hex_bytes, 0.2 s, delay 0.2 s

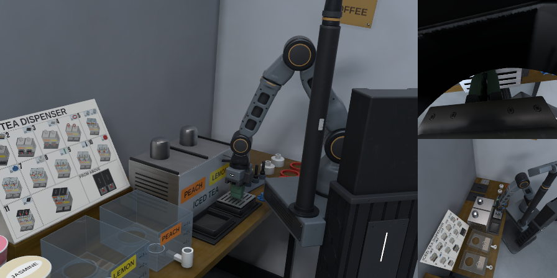R 137 675 1381, 0 100 0, 53 0 85, 5. Base. Camera 733, 2 33 94, 100 -6 0

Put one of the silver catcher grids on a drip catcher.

7FC7FE836800800800FFF800800800
